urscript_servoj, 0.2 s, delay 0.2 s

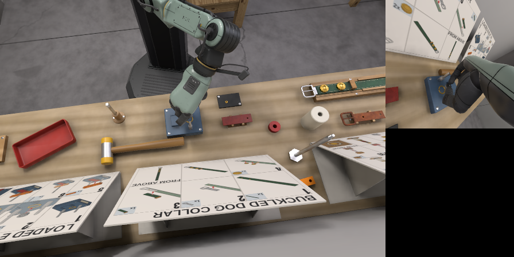R joints -47 13 98 -43 -100 60, 522 271 60, 4 -14 -99, 89 -45 10, 4, tips 23 38 129, 24 70 131, 8 54 76, -13 51 68. Torso joints 710. Base. Camera 793 344 708, -33 -7 -94, -17 98 -1
servoj([-0.8252, 0.2352, 1.7093, -0.7510, -1.7393, 1.0469])
rq_move(245)
set_thumb([0.023, 0.038, 0.129])
set_index([0.024, 0.070, 0.131])
set_middle([0.008, 0.054, 0.076])
set_ring([-0.013, 0.051, 0.068])
set_torso([0.710])
set_base([0.000, 0.000, 0.0000])

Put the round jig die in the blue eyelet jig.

servoj([-0.8201, 0.2216, 1.6717, -0.7507, -1.6951, 1.0793])
rq_move(255)
set_thumb([0.023, 0.043, 0.126])
set_index([0.025, 0.065, 0.129])
set_middle([0.008, 0.053, 0.076])
set_base([0.000, 0.000, -0.0001])
